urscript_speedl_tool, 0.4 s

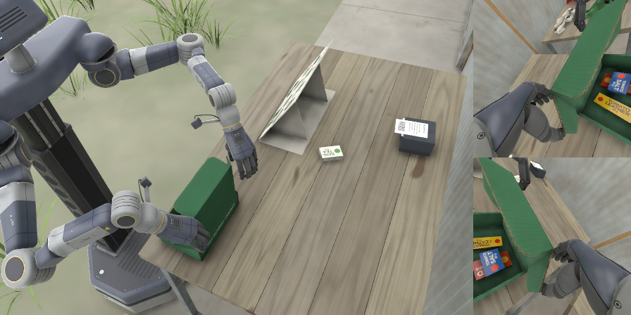R -216 908 478, -5 100 3, 100 5 7, 59, tips 15 11 125, 21 84 125, 4 86 125, -12 89 122, -27 90 109. L -74 909 730, -5 100 3, -46 -5 89, 66, tips 15 -6 124, 21 -88 125, 4 -88 125, -13 -89 121, -28 -90 109. Base. Camera 1922, -7 76 64, 100 9 0

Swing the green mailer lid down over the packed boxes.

speedl(in_tool([0.063, -0.001, 0.007, 0.00, 0.00, 0.00]), a=5) # right
rq_move(74) # right
set_thumb([-0.003, -0.039, 0.002]) # right
set_index([0.000, 0.023, 0.000]) # right
set_middle([0.000, 0.012, 0.000]) # right
set_ring([0.000, 0.000, 0.000]) # right
set_little([0.000, 0.000, 0.000]) # right
speedl(in_tool([0.065, -0.001, 0.008, 0.00, 0.00, 0.00]), a=5) # left
rq_move(78) # left
set_thumb([0.000, 0.000, 0.000]) # left
set_index([0.000, 0.000, 0.000]) # left
set_middle([0.000, 0.000, 0.000]) # left
set_ring([0.000, 0.000, 0.000]) # left
set_little([0.000, 0.000, 0.000]) # left
set_base([0.000, 0.000, 0.000])
